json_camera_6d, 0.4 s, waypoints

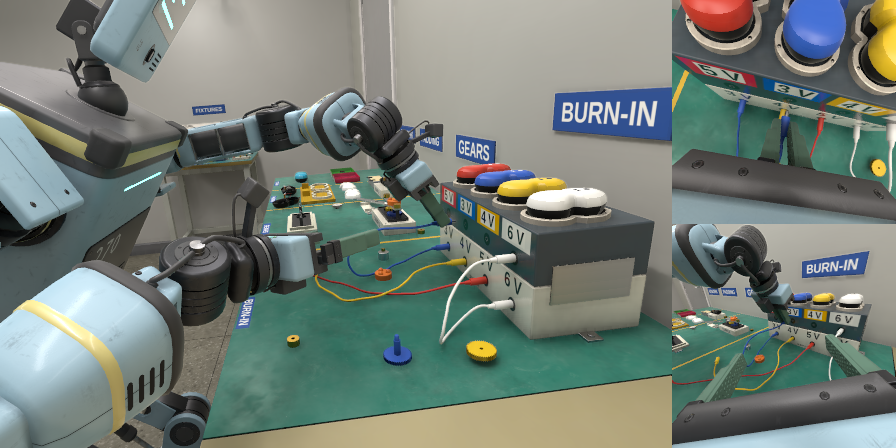R 3 20 554, 72 -19 66, 67 -3 -74, 110. L 190 -11 727, 60 75 28, 11 27 -96, 11. Base. Camera 333, -8 -95 -29
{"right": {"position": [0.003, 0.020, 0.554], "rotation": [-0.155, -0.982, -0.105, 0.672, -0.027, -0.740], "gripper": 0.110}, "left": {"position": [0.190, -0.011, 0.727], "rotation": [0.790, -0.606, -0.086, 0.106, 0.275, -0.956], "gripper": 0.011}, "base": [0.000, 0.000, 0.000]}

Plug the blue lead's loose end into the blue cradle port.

{"right": {"position": [0.003, 0.020, 0.554], "rotation": [-0.156, -0.982, -0.105, 0.672, -0.027, -0.740], "gripper": 0.110}, "left": {"position": [0.193, -0.005, 0.729], "rotation": [0.790, -0.607, -0.087, 0.106, 0.274, -0.956], "gripper": 0.000}, "base": [0.000, 0.000, 0.000]}
